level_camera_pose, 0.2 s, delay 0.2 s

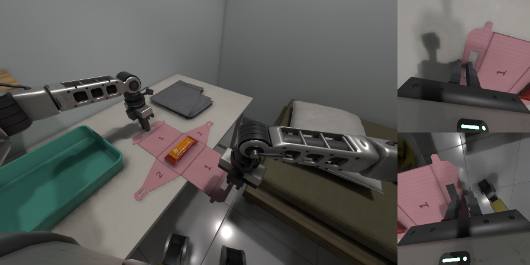R 113 422 188, 0 100 0, 81 0 -59, 22. L -236 419 439, 0 100 0, 81 0 -58, 13. Base. Head 11 46. Camera 431, 0 72 70, 100 0 0
R528605297500600500581500441022 L441605360500600500581500442013 B500500500 E500500

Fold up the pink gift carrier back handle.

R527604298500600500581500441022 L441605360500600500581500442008
